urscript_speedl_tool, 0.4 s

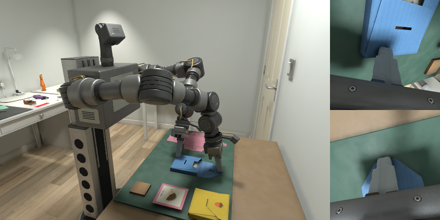R 220 492 703, 23 97 -8, -33 0 -94, 0. L 54 479 794, -16 87 -46, -29 -49 -82, 0. Base. Camera 521, 0 32 95, 100 1 0

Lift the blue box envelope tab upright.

speedl(in_tool([0.014, 0.000, -0.024, -0.01, -0.23, 0.00]), a=5) # right
rq_move(255) # right
speedl(in_tool([0.000, 0.000, 0.000, 0.00, 0.00, 0.00]), a=5) # left
rq_move(254) # left
set_base([0.000, 0.000, 0.000])
